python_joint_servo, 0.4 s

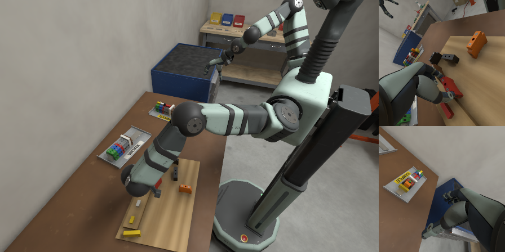R joints 150 19 54 123 55 -4 8, 460 -87 278, 0 0 -100, 100 0 0, 81, tips 13 -10 103, 18 89 104, 3 89 105, -11 90 102. L joints 116 45 -38 73 -68 -44 -89, 372 474 55, 0 0 -100, -22 97 0, 24, tips 13 -14 105, 13 -65 105, 6 -37 61, -8 -34 55. Torso joints 780. Base. Camera 72 726 718, 40 -62 -68, -82 -58 5
right.servo_j([2.616, 0.331, 0.939, 2.144, 0.962, -0.069, 0.141])
right.gripper.move(0.081)
right.move_thumb(0.013, -0.010, 0.103)
right.move_index(0.018, 0.089, 0.104)
right.move_middle(0.003, 0.089, 0.105)
right.move_ring(-0.011, 0.090, 0.102)
left.servo_j([2.030, 0.792, -0.665, 1.270, -1.188, -0.763, -1.549])
left.gripper.move(0.024)
left.move_thumb(0.013, -0.014, 0.105)
left.move_index(0.013, -0.065, 0.105)
left.move_middle(0.006, -0.037, 0.061)
left.move_ring(-0.008, -0.034, 0.055)
torso.move(0.780)
base.move(0.000, 0.000, 0.000)

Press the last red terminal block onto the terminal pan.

left.servo_j([2.148, 0.744, -0.713, 1.327, -1.182, -0.761, -1.457])
left.gripper.move(0.008)
left.move_thumb(0.014, -0.028, 0.102)
left.move_index(0.014, -0.051, 0.102)
left.move_middle(0.006, -0.037, 0.057)
left.move_ring(-0.008, -0.034, 0.051)
